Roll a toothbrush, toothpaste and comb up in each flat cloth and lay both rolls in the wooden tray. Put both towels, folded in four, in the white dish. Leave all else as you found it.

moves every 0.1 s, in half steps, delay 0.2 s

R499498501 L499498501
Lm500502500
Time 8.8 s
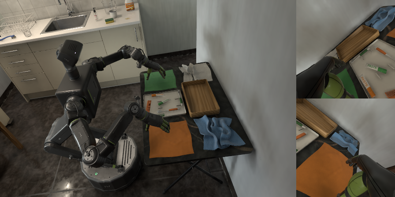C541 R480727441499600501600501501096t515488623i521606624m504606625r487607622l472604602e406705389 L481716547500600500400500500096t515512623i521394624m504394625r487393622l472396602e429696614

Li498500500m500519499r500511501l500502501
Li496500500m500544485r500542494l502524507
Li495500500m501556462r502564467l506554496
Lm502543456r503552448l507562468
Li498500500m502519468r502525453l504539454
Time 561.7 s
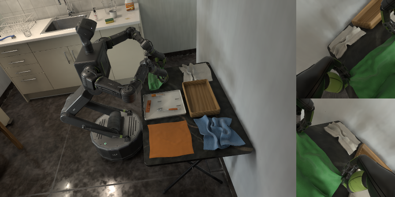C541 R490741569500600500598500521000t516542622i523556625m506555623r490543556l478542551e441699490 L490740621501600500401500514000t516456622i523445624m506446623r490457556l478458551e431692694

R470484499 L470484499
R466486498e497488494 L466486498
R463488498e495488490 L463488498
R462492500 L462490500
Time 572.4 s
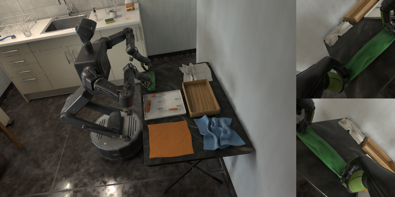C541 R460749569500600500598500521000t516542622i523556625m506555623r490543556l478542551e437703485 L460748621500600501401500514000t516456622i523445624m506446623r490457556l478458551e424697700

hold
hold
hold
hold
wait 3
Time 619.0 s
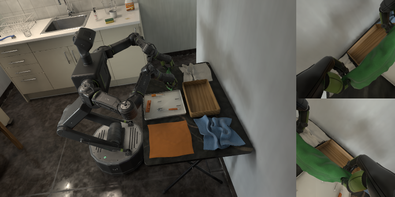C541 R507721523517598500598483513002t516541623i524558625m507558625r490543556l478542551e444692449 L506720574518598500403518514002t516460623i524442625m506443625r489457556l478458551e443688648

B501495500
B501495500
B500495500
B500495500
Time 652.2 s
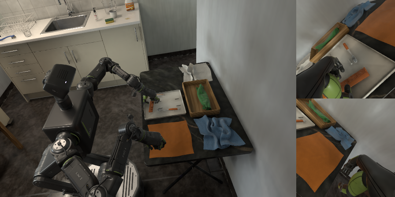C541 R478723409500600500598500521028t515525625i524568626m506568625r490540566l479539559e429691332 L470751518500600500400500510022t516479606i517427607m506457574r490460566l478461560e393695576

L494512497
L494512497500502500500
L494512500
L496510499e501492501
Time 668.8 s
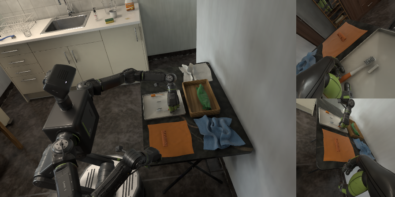C541 R472728389500600500557500582028t515525625i524568626m506568625r490540566l479539559e406694317 L503756503500600500503500600016t517475606i517431607m506456574r490460566l479461560e436706546

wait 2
Lt500495500i500504501
hold
Li500505500
Li501505500
Lm500500501
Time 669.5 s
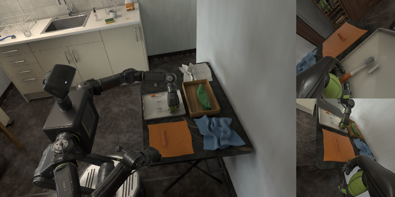C541 R472728389500600500557500582028t515525625i524568626m506568625r490540566l479539559e406694317 L503756503500600500503500600010t517470606i517435607m506456574r490460566l479461560e436706546

Lt500503500i500504501
Lt500504500i500504501
Li500504501
Li500505500
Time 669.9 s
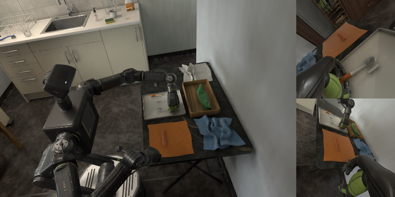C541 R472728389500600500557500582028t515525625i524568626m506568625r490540566l479539559e406694317 L503756503500600500503500600008t517471606i518439607m506456574r490460566l479461560e436706546

Li500505500
Li500505500
Li500504500
Lt500499500i500501500
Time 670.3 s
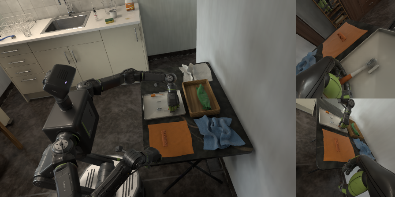C541 R472728389500600500557500582028t515525625i524568626m506568625r490540566l479539559e406694317 L503756503500600500503500600007t517473606i519445607m506456574r490460566l479461560e436706546

Lt500496499i500501499m500500499r500500498l500500499
Lt501494498i501503498m500500497r500500497l501500497
Lt501494498i501505498
Lt501495498i501506497m500500497r500500497
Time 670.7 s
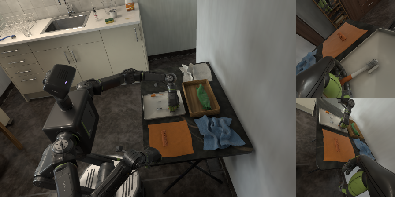C541 R472728389500600500557500582028t515525625i524568626m506568625r490540566l479539559e406694317 L503756503500600500503500600005t517471606i519446607m506456574r490460566l479461560e436706546

Lm500500497r500500497l501500497
Lm500500497
Lt500497498m500500497r500500497
Lm500500497r500500497l500500498
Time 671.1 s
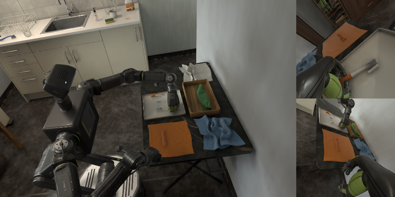C541 R472728389500600500557500582028t515525625i524568626m506568625r490540566l479539559e406694317 L503756504500600500503500600003t518468606i519445608m506456570r490460562l479461556e436706546

hold
Lm500500497r500499497l500500498
hold
Lm500500497l500499498
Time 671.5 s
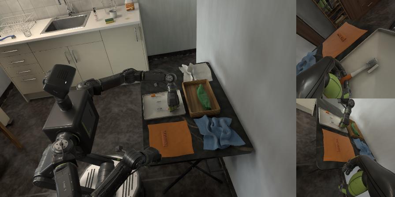C541 R472728389500600500557500582028t515525625i524568626m506568625r490540566l479539559e406694317 L503756504500600500503500600003t517468606i519445608m507456566r491460558l479461553e436706546

hold
Lm500499498r499499499
hold
Lr499498499l500499499
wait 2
L497496500
L497488500e500490503
L500480500e501486501
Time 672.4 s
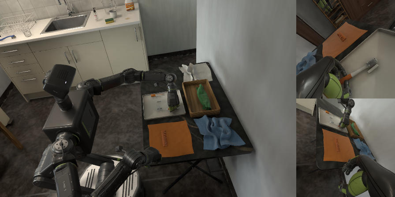C541 R472728389500600500557500582028t515525625i524568626m506568625r490540566l479539559e406694317 L503756504500600500503500600003t517468606i519445608m507455563r490458556l478459551e436706546

L500478500e503488500
L497480500
L497478500
L500478500
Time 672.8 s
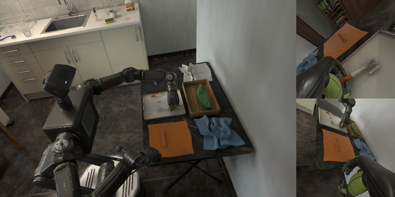C541 R472728389500600500557500582028t515525625i524568626m506568625r490540566l479539559e406694317 L503753504500600500503500600003t518468606i519445608m507455563r490457556l478459551e436703547

L499480501
L497480500
L497480500
hold
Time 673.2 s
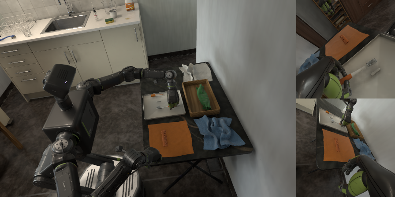C541 R472728389500600500557500582028t515525625i524568626m506568625r490540566l479539559e406694317 L503749504500600500503500600003t518468606i519445608m507455563r490457556l478459551e436701547

hold
L500498500
hold
L499496499500498500500
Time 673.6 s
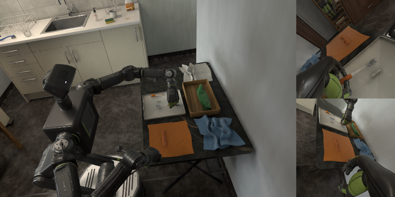C541 R472728389500600500557500582028t515525625i524568626m506568625r490540566l479539559e406694317 L503747504500600500503500600003t518468606i519445608m507455563r490457556l478459551e436701547

L494488489500490500500
L492480479500480500500
L492476473500474500500
L491478472499474499500
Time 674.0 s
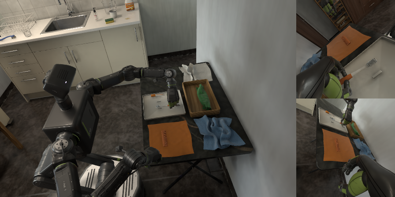C541 R472728389500600500557500582028t515525625i524568626m506568625r490540566l479539559e406694317 L503746502500600500498500600003t518468606i519445608m507455563r490457556l478459551e435700549

L491484472499474499500t499498498i502508496l500499500
L491490469500474500500
L489494468500472500500e490488513
L488498466500468500500
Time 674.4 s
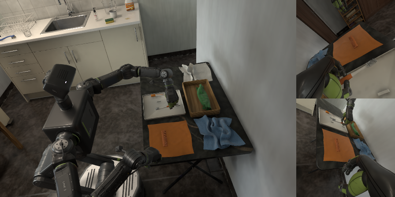C541 R472728389500600500557500582028t515525625i524568626m506568625r490540566l479539559e406694317 L501742495500600500478500598003t518468607i519445608m507455563r490457556l478458551e432699552

L488498466499466499500
L488498464499468499500
L488498461500468500500
L486498459500466500500
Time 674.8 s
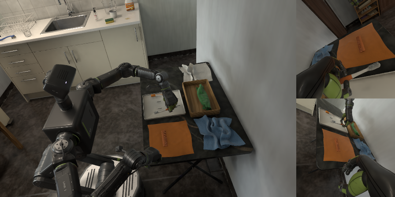C541 R472728389500600500557500582028t515525625i524568626m506568625r490540566l479539559e406694317 L499742488500600500455500590003t517468607i520446608m507455563r490457556l478458551e430697555

L486498459500468500500
L486500459500468500500
L486500459499468499500
L486498459499468499500
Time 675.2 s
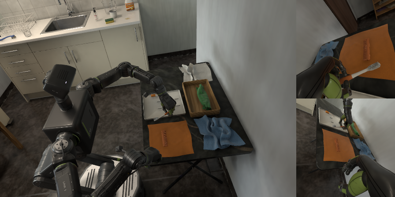C541 R472728389500600500557500582028t515525625i524568626m506568625r490540566l479539559e406694317 L496742479500600500435499576003t517468607i520446608m507455563r490457556l478458551e431696554

L485500461500466500500e518490481
L486500459500466500500
L488500464501466499500
L489500465500468500500
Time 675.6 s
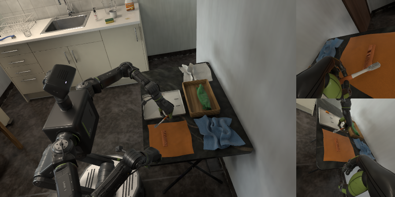C541 R472728389500600500557500582028t515525625i524568626m506568625r490540566l479539559e406694317 L493743470500600500418500558003t517468607i520446608m507455563r490457556l478458551e435694549

L488504464500468500500
L488506464500468500500
L488510461499468499500
L488514461499470499500
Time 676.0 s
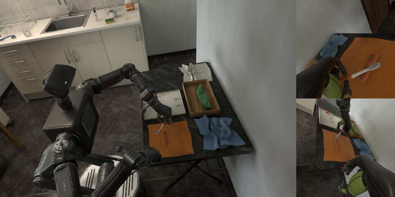C541 R472728389500600500557500582028t515525625i524568626m506568625r490540566l479539559e406694317 L491743462500600500407500536003t517468607i520446608m507455563r490457556l478458551e441695542

L489520465501470499500
L489520471501468499500e524508448
L491518478500468500500e520506453
L495518487500472500500
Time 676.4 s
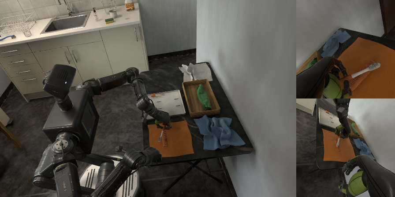C541 R472728389500600500557500582028t515525625i524568626m506568625r490540566l479539559e406694317 L489747454500600500401500513003t517468607i520446608m507455563r490457556l478458551e446698531

L497518494500482500500
L497516500
L499516501
L499516501
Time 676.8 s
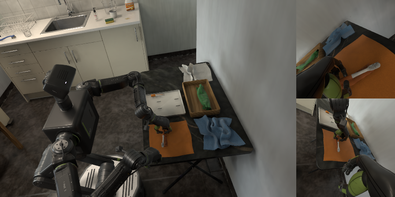C541 R472728389500600500557500582028t515525625i524568626m506568625r490540566l479539559e406694317 L488752451500600500400500496003t517468607i520446608m507455563r490457556l478458551e448700526

hold
Lt501497498
L499498501
hold
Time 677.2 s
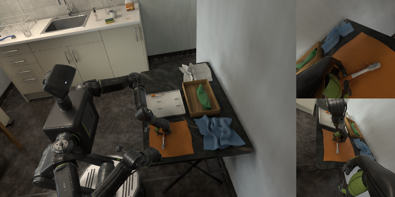C541 R472728389500600500557500582028t515525625i524568626m506568625r490540566l479539559e406694317 L488754451500600500400500496003t517468607i520446608m507455563r490457556l478458551e448702526

hold
hold
L499498504
L497498506
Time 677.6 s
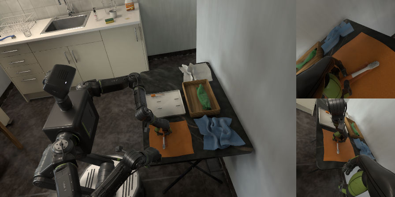C541 R472728389500600500557500582028t515525625i524568626m506568625r490540566l479539559e406694317 L488755451500600500400500496003t518468607i520446608m507455563r490457556l478458551e448702526

hold
L499498501
hold
hold
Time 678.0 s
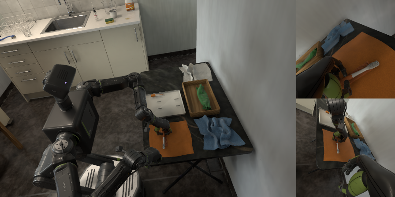C541 R472728389500600500557500582028t515525625i524568626m506568625r490540566l479539559e406694317 L488755451500600500400500496003t518468607i520446608m507455563r490457556l478458551e447702526

L499500501500498500500
L499502501500494500500
L499502501500494500500
L499502501500494500500
L497500500500494500500
L499500499500496500500t500498499i500506496
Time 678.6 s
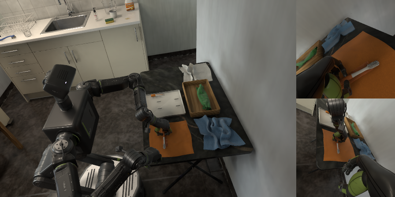C541 R472728389500600500557500582028t515525625i524568626m506568625r490540566l479539559e406694317 L488755451500600500400500492003t518468607i520446608m507455563r490457556l478458551e448702525

L500500500500498500500t500499500i500502499
L499498501t500501500i500499500
Lt500504500i500497500
Lt500506500i500495500
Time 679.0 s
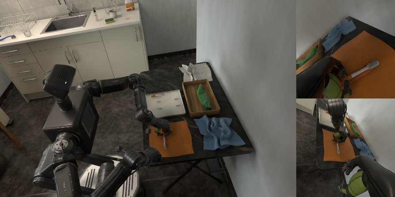C541 R472728389500600500557500582028t515525625i524568626m506568625r490540566l479539559e406694317 L488756451500600500401500490003t518468607i520445609m507455563r490457556l478458551e448703524

Lt499511499i499485499m500501505r500500503l501502503
Lt499506499i498488499m500502507r500501504l501503505
Lt500501499i498492499m500502508r500502507l500501503
Lt500497500i498499500m500500506r500501504l500501505
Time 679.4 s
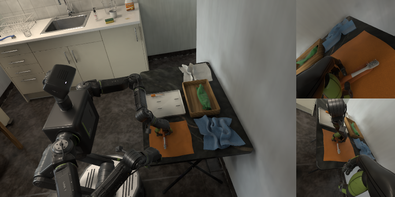C541 R472728389500600500557500582028t515525625i524568626m506568625r490540566l479539559e406694317 L488756451500600500401500490016t517477607i520435608m507456565r490458557l478459552e448703524

Lm500499504r500499503
Lm500499503r500500502l501501504
Lr500500502l501500502
hold
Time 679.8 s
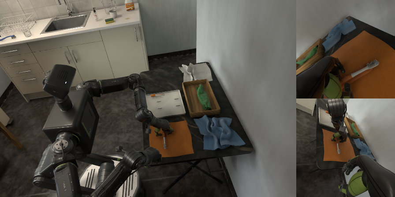C541 R472728389500600500557500582028t515525625i524568626m506568625r490540566l479539559e406694317 L488756451500600500401500490016t517475606i517431608m507457573r490458563l478461558e448703524

Lr500500501
Lr500501501
hold
Lr500501501
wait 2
L499490501
L499482501
L499478501
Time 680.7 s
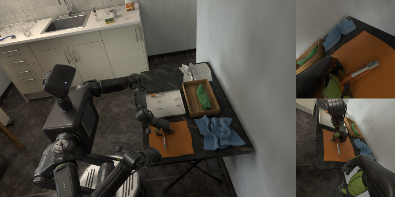C541 R472728389500600500557500582028t515525625i524568626m506568625r490540566l479539559e406694317 L488755451500600500401500490016t517475607i517431608m507456574r490460566l479461559e448702524

L499478501
L499478501
L499478501
L499478501e501486501
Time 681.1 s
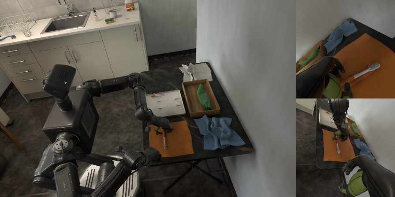C541 R472728389500600500557500582028t515525625i524568626m506568625r490540566l479539559e406694317 L488751451500600500401500490016t517475607i517431608m507456574r490460566l479461559e448700524

L499480501e501486501
L499488501e501492499
Le500498500
hold
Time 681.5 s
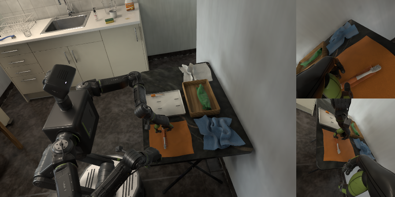C541 R472728389500600500557500582028t515525625i524568626m506568625r490540566l479539559e406694317 L488747451500600500401500490016t517475607i517431608m507456574r490460566l479461559e449698524

L499498501
L497496506500502500500t499506501i499494500
L498488520500514500500t498511505i498487505
L498478537499528499500t498511505
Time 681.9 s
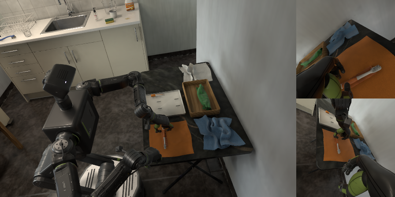C541 R472728389500600500557500582028t515525625i524568626m506568625r490540566l479539559e406694317 L488747451500600501400500490017t517476607i517430608m507456574r490460566l479461559e448698525

L497474550499534499500t499508504
L497476552500536500500
L497480555499536501500
L497482558499534501500t500501500
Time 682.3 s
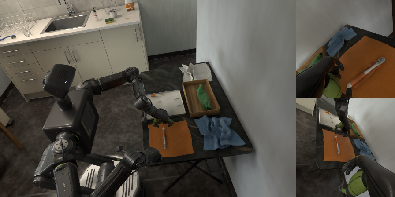C541 R472728389500600500557500582028t515525625i524568626m506568625r490540566l479539559e406694317 L488742460501600500401501514035t515487612i515418613m507456574r490460566l479461559e442695539

L498484561500534500500
L498486564500536500500e449484562
Re499500499 L495488572500536503500
L492492578503534506500
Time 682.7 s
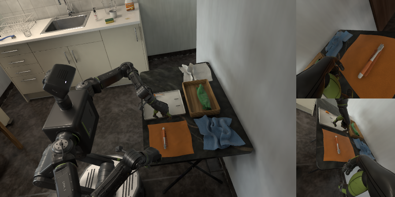C541 R472728389500600500557500582028t515525625i524568626m506568625r490540566l479539559e406694317 L488739473501600500408500540036t515488612i515418613m507456574r490460566l479461559e432693553

L491492588504534504500
L484496595504534504500
L482492601504534504500
L479494604504536504500
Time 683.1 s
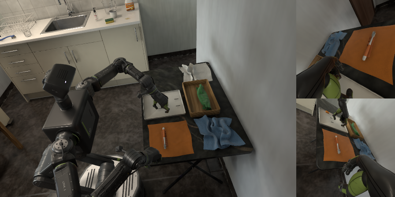C541 R472728389500600500557500582028t515525625i524568626m506568625r490540566l479539559e406694317 L486738492498600503422497562036t515488612i515418613m507456574r490460566l479461559e419691564

L480496605504536504500
L480496602504534504500
L482496598504534504500
L483496591504536504500
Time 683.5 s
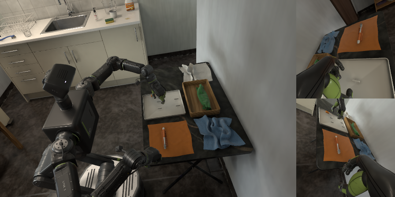C541 R472728389500600500557500582028t515525625i524568626m506568625r490540566l479539559e406694317 L482737515497600507440493580036t515488612i515418613m507456574r490460566l479461559e407692571

L487496581504536504500
L491498571506534505500
L496500560506528503500
L499506554504522501500
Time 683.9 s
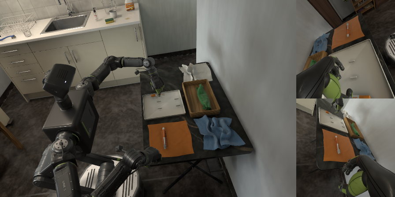C541 R472728389500600500557500582028t515525625i524568626m506568625r490540566l479539559e406694317 L479737534496599511463489592036t515488612i515418613m507456574r490460566l479461559e404692572

L499510548504518501500
L500514544504516501500
L500520541504516501500
L503524538504516501500
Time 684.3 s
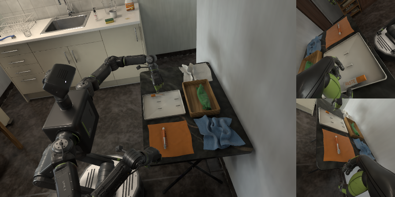C541 R472728389500600500557500582028t515525625i524568626m506568625r490540566l479539559e406694317 L480739545497599514477486596036t515488612i515418613m507456574r490460566l479461559e406693572

L504526531504518501500
L504524525504516501500
L502514516503510500500
hold
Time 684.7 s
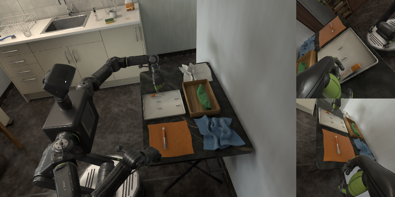C541 R472728389500600500557500582028t515525625i524568626m506568625r490540566l479539559e406694317 L481745552498599516490483598036t515488612i515418613m507456574r490460566l479461559e409695570

hold
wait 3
L500496497
hold
hold
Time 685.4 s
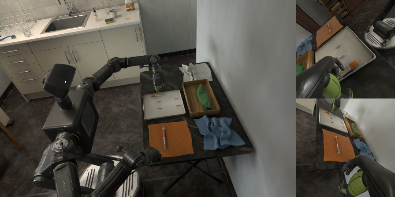C541 R472728389500600500557500582028t515525625i524568626m506568625r490540566l479539559e406694317 L481746553499599517491483598036t515488612i515418613m507456574r490460566l479461559e409695570

hold
L496506499
L494512497
L493512499
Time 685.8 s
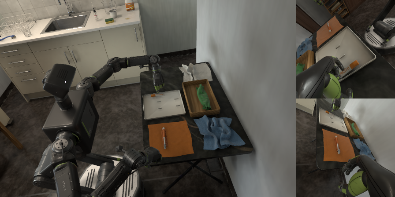C541 R472728389500600500557500582028t515525625i524568626m506568625r490540566l479539559e406694317 L481746553499599517491483598036t515488612i515418613m507456574r490460566l479461559e409695570

L496510499
L497508497
L499506499
L497504500
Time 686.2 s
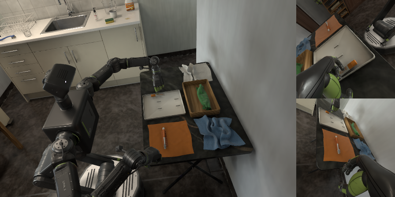C541 R472728389500600500557500582028t515525625i524568626m506568625r490540566l479539559e406694317 L480749552499599517491483598036t515488612i515418613m507456574r490460566l479461559e409696570

L499504499e499492501
Re501498501 L499502499e499492501
hold
hold
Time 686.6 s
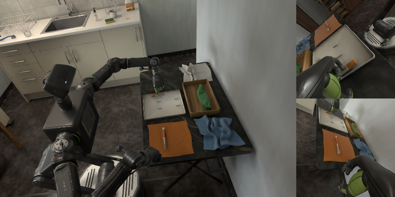C541 R472728389500600500557500582028t515525625i524568626m506568625r490540566l479539559e406694317 L480750552499599517491483598036t515488612i515419612m507456574r490460566l479461559e409695570

hold
hold
L497500494i500498500
L495500490
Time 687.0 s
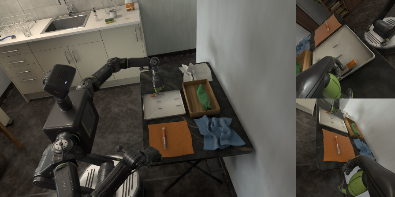C541 R472728389500600500557500582028t515525625i524568626m506568625r490540566l479539559e406694317 L480750552499599517491483598036t515488612i515419612m507456574r490460566l479461559e409695570

L493500487i499498501
L494500486i499498501
L495500487
L495500487
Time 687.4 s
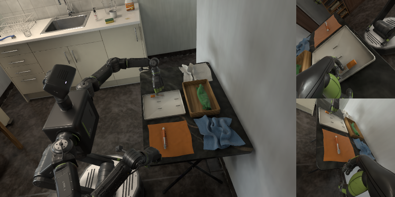C541 R472728389500600500557500582028t515525625i524568626m506568625r490540566l479539559e406694317 L479750550499599517491483598036t515488612i515419612m507456574r490460566l479461559e408695571

L493500487i500497501
L493500487
L493500487
L495500487
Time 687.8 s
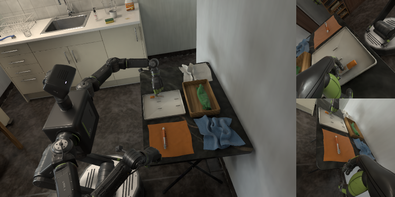C541 R472728389500600500557500582028t515525625i524568626m506568625r490540566l479539559e406694317 L478750547499599517491483598036t515488612i515419613m507456574r490460566l479461559e407695571

L495502487i500497501
L495502487
L496502493
hold
